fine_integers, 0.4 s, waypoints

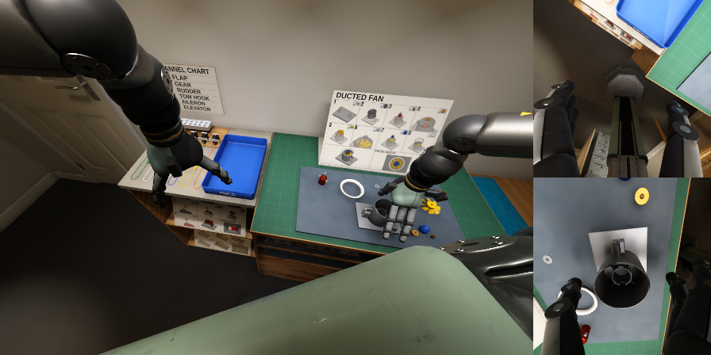R 290 -479 925, 0 1 -100, -89 46 0, 126, tips 0 -71 147, 23 97 134, 0 72 147, -23 97 134. L 405 67 1121, 0 0 -100, 0 -100 0, 126, tips 0 76 145, 23 -74 147, 0 -74 147, -23 -74 147. Base. Camera 125 -23 1469, 59 -17 -79, -28 -96 0
29029,-47876,92518,-16341,26792,60,12569,0,-7096,14651,2303,9661,13384,0,7243,14747,-2303,9738,13380,40516,6742,112087,-31394,-10,50,12610,0,7574,14486,2303,-7404,14656,0,-7404,14656,-2303,-7404,14655,0,0,0

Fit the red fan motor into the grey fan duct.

29085,-47839,93018,-16366,26846,-60,12128,0,-6853,14459,2303,10306,12908,0,6734,14601,-2303,10238,12880,40489,6657,112095,-31405,-10,33,12610,0,7574,14486,2303,-7403,14656,0,-7404,14656,-2303,-7404,14655,-29,-31,-2
